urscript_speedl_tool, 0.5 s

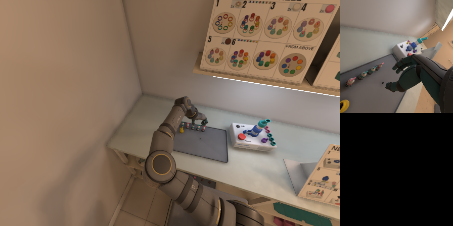R 168 598 440, 1 100 2, 100 -1 6, 37, tips 12 14 105, 20 64 106, 5 64 106. Base. Head 17 49. Camera 734, 0 75 66, 100 0 0

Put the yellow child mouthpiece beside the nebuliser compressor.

speedl(in_tool([0.039, -0.120, 0.109, -0.01, -0.02, 0.24]), a=5)
rq_move(136)
set_thumb([0.000, 0.000, 0.000])
set_index([0.000, 0.000, 0.000])
set_middle([0.000, 0.000, 0.000])
set_base([0.000, 0.000, 0.000])
set_head([0.00, 0.00])
